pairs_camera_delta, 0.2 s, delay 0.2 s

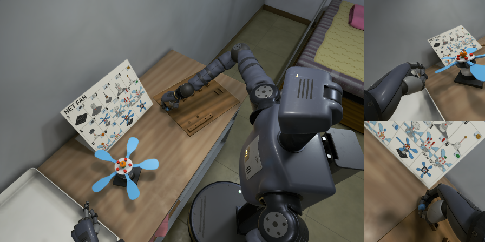R -83 -74 1318, -4 57 82, -92 -35 19, 11, tips 15 32 124, 24 59 126, 6 57 125, -10 41 58, -22 41 52. L -337 374 862, -14 0 99, 58 81 8, 0, tips 33 -78 95, 29 -109 122, 6 -40 64, -10 -37 59, -22 -38 55. Base. Camera 1088, 5 -57 -82

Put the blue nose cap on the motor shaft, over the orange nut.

R: position x=-28 y=+27 z=-71 rotation rx=+0.6 ry=-7.3 rz=-10.4 grip=-11 thumb thumb_x=+0 thumb_y=+7 thumb_z=-2 index index_x=-1 index_y=-4 index_z=-1 middle middle_x=+0 middle_y=-3 middle_z=-1 ring ring_x=+0 ring_y=+2 ring_z=-2 little little_x=+0 little_y=+0 little_z=-1 | L: position x=+0 y=+0 z=+0 thumb thumb_x=+1 thumb_y=+0 thumb_z=+0 index index_x=+0 index_y=+0 index_z=+0 middle middle_x=+0 middle_y=+0 middle_z=+0 ring ring_x=+0 ring_y=+0 ring_z=+0 little little_x=+0 little_y=+0 little_z=+0 | base forward=+0 left=+0 turn_left=+0.0
